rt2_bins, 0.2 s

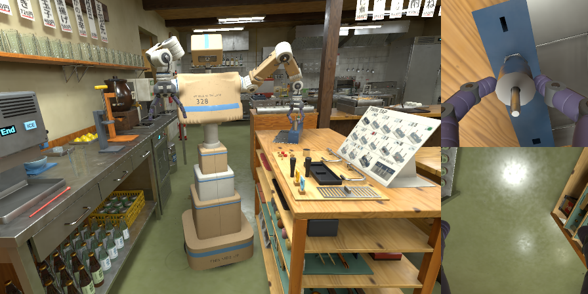R 489 -283 1140, 0 0 -100, 0 100 0, 126, tips 0 -74 146, 0 74 147. L 160 555 985, 0 0 -100, -77 -63 0, 35, tips 0 27 146, 0 -25 146. Base. Camera 1482 -296 1296, -93 23 -30, 25 97 -4

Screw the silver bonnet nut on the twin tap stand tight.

0 128 128 128 128 128 128 0 128 128 128 128 128 128 128 128 128 128 127 126 222 128 112 120 128 151 116 128 128 128
